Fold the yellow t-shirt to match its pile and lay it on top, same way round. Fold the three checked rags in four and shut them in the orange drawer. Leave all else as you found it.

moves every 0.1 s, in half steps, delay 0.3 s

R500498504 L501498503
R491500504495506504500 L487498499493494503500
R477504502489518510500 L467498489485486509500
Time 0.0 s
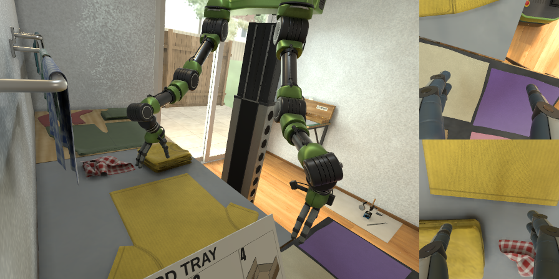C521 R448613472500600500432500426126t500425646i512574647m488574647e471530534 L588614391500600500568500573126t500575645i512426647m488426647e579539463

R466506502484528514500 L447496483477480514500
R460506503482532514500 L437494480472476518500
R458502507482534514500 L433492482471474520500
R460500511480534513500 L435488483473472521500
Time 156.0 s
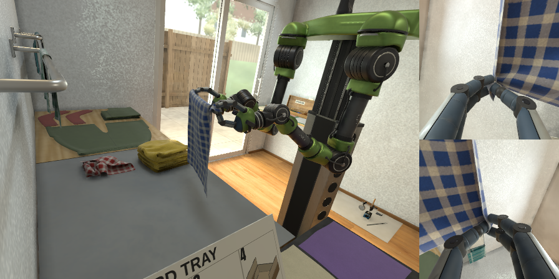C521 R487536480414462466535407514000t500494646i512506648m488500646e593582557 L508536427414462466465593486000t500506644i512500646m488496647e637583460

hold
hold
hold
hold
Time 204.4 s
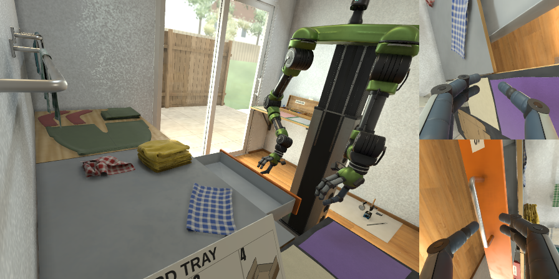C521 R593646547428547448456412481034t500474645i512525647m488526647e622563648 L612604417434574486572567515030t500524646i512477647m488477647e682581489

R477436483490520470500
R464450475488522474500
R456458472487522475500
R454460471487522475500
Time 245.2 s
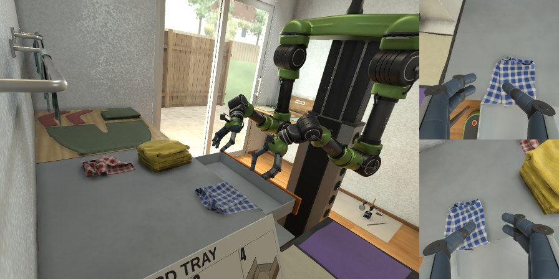C521 R519593482454582466453510588045t500468645i512530646m488531646e608582554 L555593434454582466440500580045t500532645i512470646m488469646e667582460

B458479502
R506494513 B451476502
B449475501
B454477501
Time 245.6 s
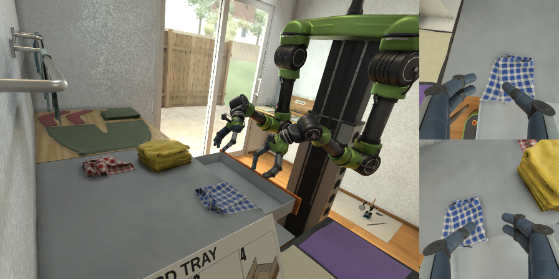C521 R523593489454582466453509588045t500468645i512530646m488531646e614582565 L559594441454582466440500580045t500532645i512470646m488469646e673582471

B463482501
B477488501
B491495500
hold
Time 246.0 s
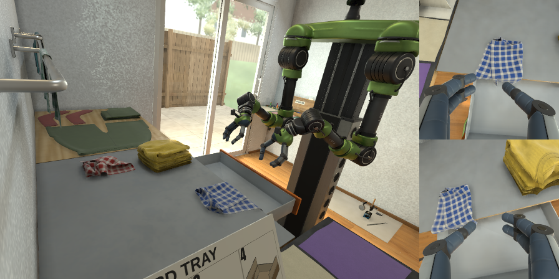C521 R535592511454581465453510587045t500468645i512530646m488531646e623582584 L571592463454582465440500580045t500532645i512470646m488469646e683582490

hold
hold
hold
hold
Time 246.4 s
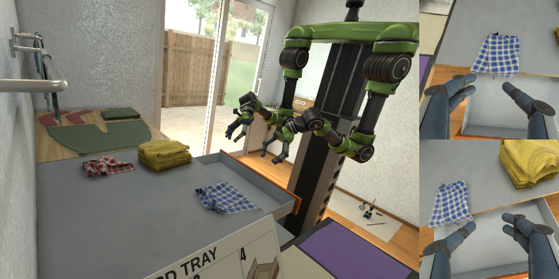C521 R536593514454582466452510587045t500468645i512530646m488531646e624582586 L572593466454582465440500580045t500532645i512470646m488469646e684582493

R504498505
hold
hold
hold
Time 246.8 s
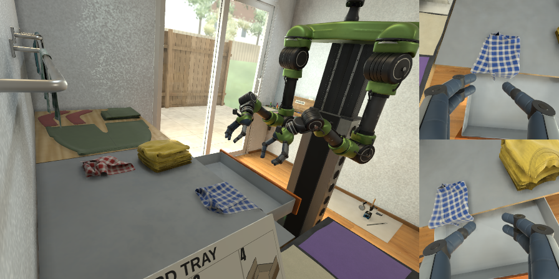C521 R536593514454582466453510587045t500468645i512530646m488531646e624582586 L572593466454582465440500580045t500532645i512470646m488469646e684582493

hold
hold
R506502499 L504498500
R517518480499498506500t500503500i500498500m500498500 L516500486498500503500t500498500i500501500m500501500
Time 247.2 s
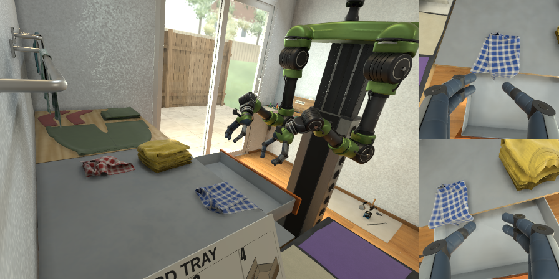C521 R536593514454582466453510587045t500468645i512530646m488531646e624582586 L572593466454582466440500580045t500532645i512470646m488469646e684582493

R533538459496496510500t500513497i500491498m500491498 L527502472497500505500t500491498i500506499m500506499
R547552444496494514500t500502500i500499500m500499500 L539504461495500508500t500497500i500502500m500502500
R552556440495494516500t500512497i500490498m500490498 L543504458493500507500t500491498i500508499m500508499
R553558439495494516500t500497501i500501501m500500501 L544506457493500507500t500503501i500499501m500500501
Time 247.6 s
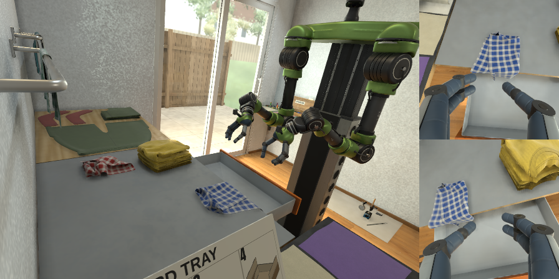C521 R537595512453581465452510587043t500470645i512529646m488530646e626581588 L573593465454582465440500580044t500531645i512470646m488469646e686582493

R550558439495494516500m500500501 L541504457493500507500m500499501
R550560439495494516500 L539506456493500507500
R550560439495494516500t500497501 L541506457493500507500
R553560439493494515500 L542506456493502507500
